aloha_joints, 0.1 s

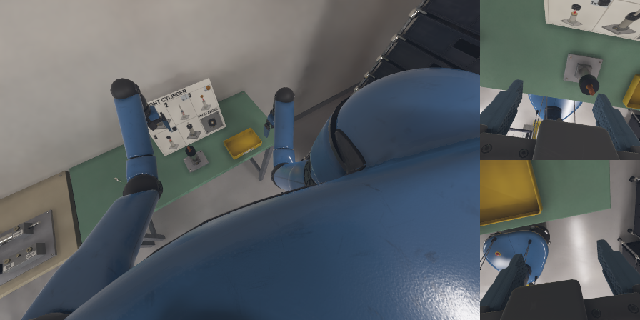R joints 33 15 97 0 -112 -33, 442 -460 1028, 0 1 -100, 0 -100 -1, 94. L joints -16 43 72 0 -115 16, 630 55 1150, 1 1 -100, 0 -100 -1, 94. Torso joints 845. Base. Camera 75 -40 1750, 39 -22 -90, -51 -86 -1
[-0.273, 0.748, 1.262, 0.000, -2.010, 0.272, 1.00, 0.577, 0.262, 1.688, 0.000, -1.952, -0.577, 1.00, 0.845, 0.000, 0.000, 0.000]

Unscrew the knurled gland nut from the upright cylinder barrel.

[-0.254, 0.775, 1.186, 0.009, -1.969, 0.258, 1.00, 0.550, 0.280, 1.656, -0.011, -1.942, -0.554, 1.00, 0.845, -0.017, -0.004, -0.032]
